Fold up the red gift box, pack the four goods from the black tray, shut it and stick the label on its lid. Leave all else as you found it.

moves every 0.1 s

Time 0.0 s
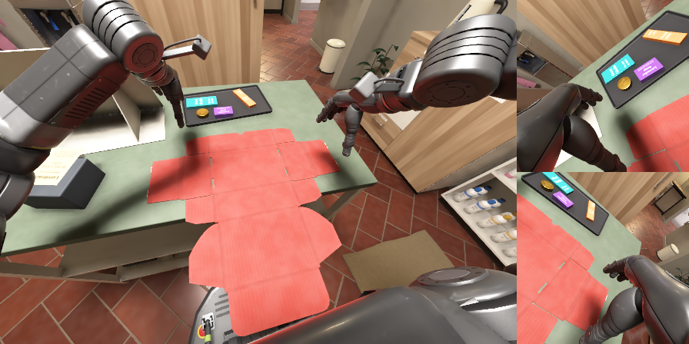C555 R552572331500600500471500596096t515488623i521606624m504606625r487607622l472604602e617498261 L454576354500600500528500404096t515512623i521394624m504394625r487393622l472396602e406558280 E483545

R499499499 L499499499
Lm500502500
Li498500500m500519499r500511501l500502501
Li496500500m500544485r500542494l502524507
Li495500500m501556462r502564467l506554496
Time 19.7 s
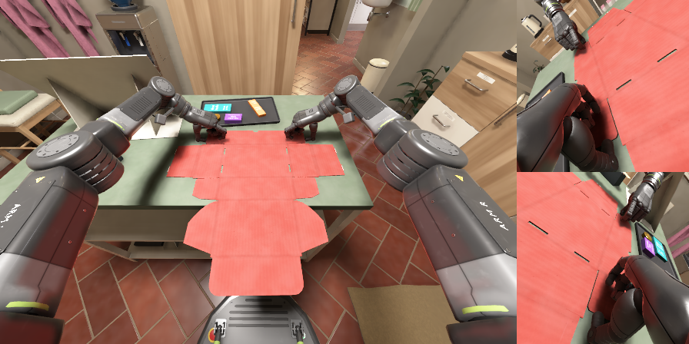C551 R540612379489599500401489502029t516516607i516575607m506543575r490540566l479539560e577562306 L460612378511599501401511495029t516484607i516424607m506456575r490460566l479461560e422562304 E500541

R491486497500499501500 L510486498
R490480498t500504498 L510480498
R488477497t499506497 L512476497t499495497
R485478496 L515477497t499494497
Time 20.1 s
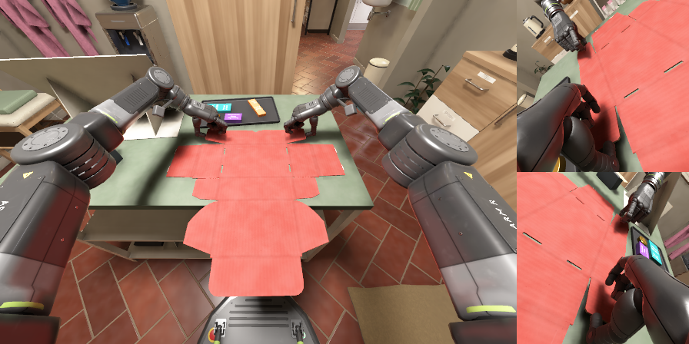C551 R539607379489599500401489502030t517514609i516575607m506543575r490540566l479539560e578559306 L461606378511599501401511495030t517486608i516424607m506456575r490460566l479461560e421558303 E500541

R482479496t499508496 L518480498t499493496
R479483497t499508496 L520484498t500493497
R476486498t500508496 L523487498
R474491498t501505497e488494502 L525490499t501495498
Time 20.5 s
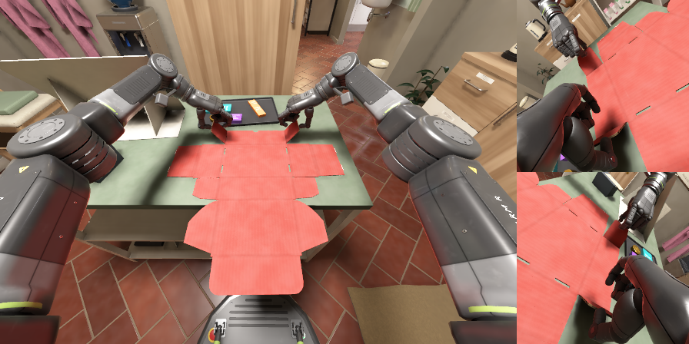C551 R533598379489599501401489502023t516521605i516575607m506543575r490540566l479539560e576556307 L467598378511599501401511495025t516480605i516424607m506456575r490460566l479461560e423554305 E500541

R476496498t501500500e490496502 L524495499t501500500
R480503499500502500500t501498502i500497499m500500499r500500499l500500499 L520502500500498499500t501500501i500503499m500500499r500500499
R483509500500504500500t501497503i500498500r500500499l501500500 L518509500500496499500t501499501i501506498m500500497r500500497l500500498
R484515500499508500500t501500503i500498500 L518515500499492500500t501494500i502510497
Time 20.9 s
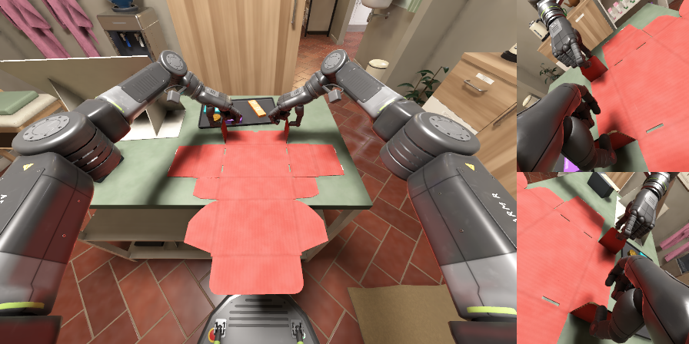C551 R525596380489599502401489504019t516525604i517573607m506544574r490540566l479539559e574554308 L475596379512599502401512492020t516476604i517427606m506456573r490460565l479461559e425553306 E500541

R481520501499511501500t501498503i500498501r500500501 L520520502499489500500t502492500i502511497m500500497r500500497l501500497
R482524503499514501500t501496503i500498500r499500500 L518523503499486500500t502498502i501507500m500500497r500500497l501499497e490507497
R483515503500516501500t501502500i501496499m500500498r500500498l500500498 L518514503501484499500t500507503i499497503m500500503r500500503l500500502e488502496
R488515499501516500500m500500497r500500497 L513512500501484499500t500507502m500500503r500500502l500500502e489501496
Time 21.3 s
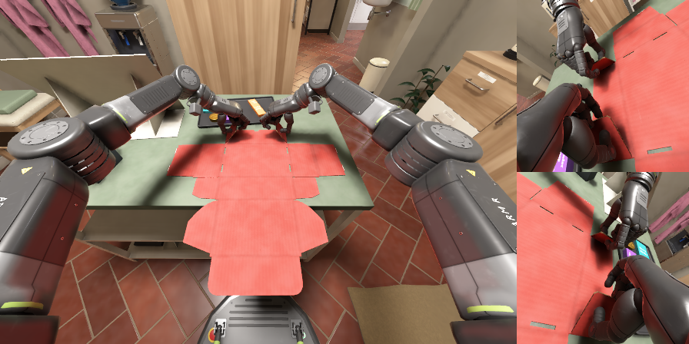C551 R517604380489599503404489524018t517524606i517570607m506544573r490540565l479539559e578558306 L483604379511599503405511472013t517473606i518434606m506457572r490460564l479461557e422555304 E500541

R492518498501514501500t500505499i500497499r500500497l500500497 L509515499501486499500t500505502i499496502m500500504r500499503
R497517499501511501500t500503500i500498500m500500498r500501498 L503517500500489500500t500501501r500500501l500500501
R502515500500508500500t500503500i500498500r500501498l500501499 L499516500500492500500l500500501
R502510500500505500500t500503500i500497500m500499498l500501499 L497511499
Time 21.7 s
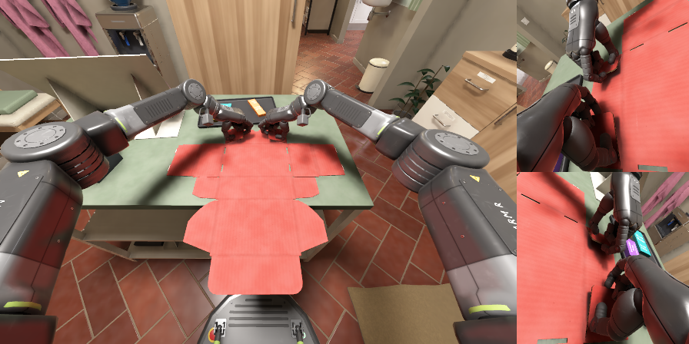C551 R516610380489599505408488537013t517529605i517569607m506544570r490541562l479540556e583561305 L485610380511599505410512459017t517475605i517429609m506457574r490460566l479461559e419556303 E500541

R502502500500502500500 L496504500t500500501i500504499
R501485500500499500500t500498501i500498499m500499500e498491501 L497486500500501500500t500502501i500503498
R501467501500496500500t500493502i500502500m500500503r500500502l500500502e495482503 L499469501500503500500t500505501i500500498
R499455500501495500500t499489501i499506500m500500505e493478503 L500456501501504500500t499506501i499496499
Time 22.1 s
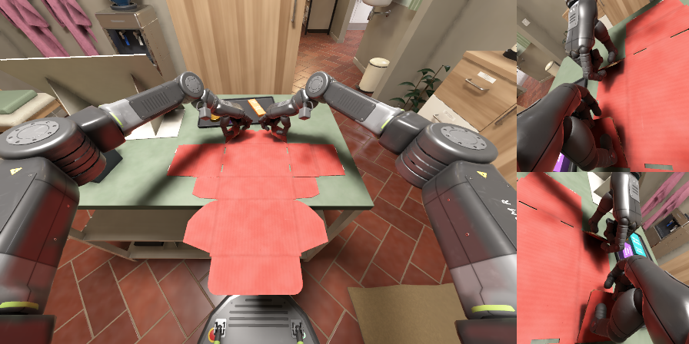C551 R516603380489599504407488535016t517526606i517569607m506543571r490541563l478540557e583557304 L485603380511599504409512461020t517477606i517429607m506457574r490460566l479461559e419554303 E500541

R498456495500495500500i499507501e494481502 L502457495501505500500t499506501
R506471479500494500500r500500502l500500502e515487495 L495470479500506500500t500503500
R514489462500493500500t500498500r500500502e537497487 L487489461500507500500i500499500
R522501452500492500500e549503480 L480501452500508500500
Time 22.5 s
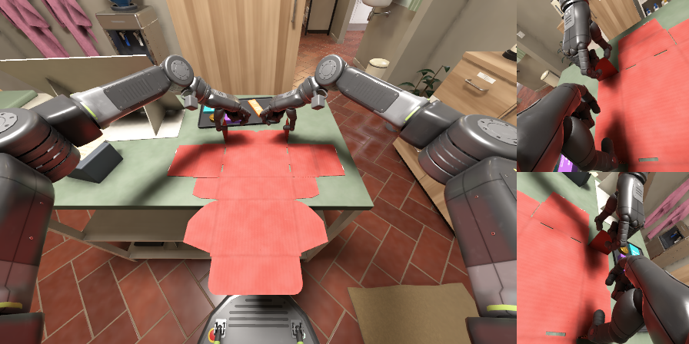C551 R518594373489599504405488528025t516519606i516575608m506543574r490541565l478540559e589552302 L482594373511599504406512468026t516482606i516425607m506457574r490460566l479461559e412548300 E500541

R524504451500492501500r500499501l501499501e546505478 L478504451500508500500
R526508452499492501500 L475507452499508500500
R526510453499493500500 L475509452499508500500
R527512453499493500500 L474512452499508500500e466507472
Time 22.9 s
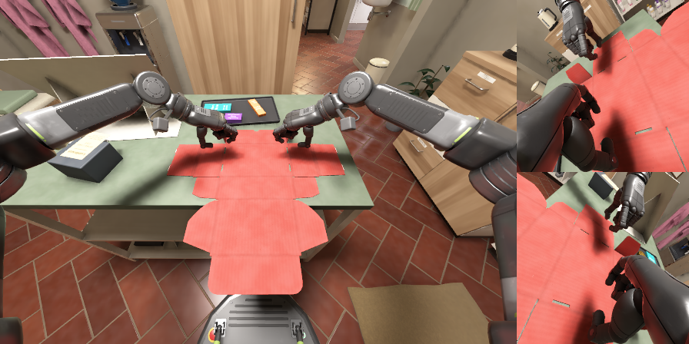C551 R528596355488599503402488518026t516518606i516575608m506543574r490540566l479539560e608554292 L473596354511599503403512478026t517482606i516425607m506457574r490460566l479461559e395550289 E500541

R527512454499492500500 L474513453499508499500e468506470
R527515455499492500500 L474516454499508500500e471507469
R526518456499492500500 L475518456499508500500e474509469
R524524460499492500500 L477524460499507500500e479511473
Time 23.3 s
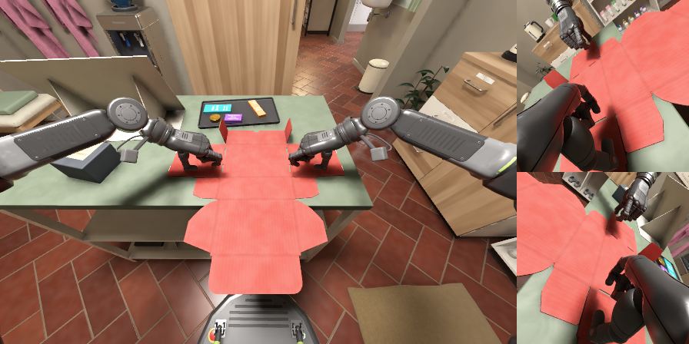C551 R540604335488599502401488507026t516518606i516575608m506543574r490540566l479539560e621558281 L462604334512599502401512490026t517482606i516425607m506457574r490460566l479461559e383553277 E500541

R521529466499493500500 L480529466499507500500e483512476
R513525480499495500500 L488526479
R505517492 L495517492
L499509498500501500500
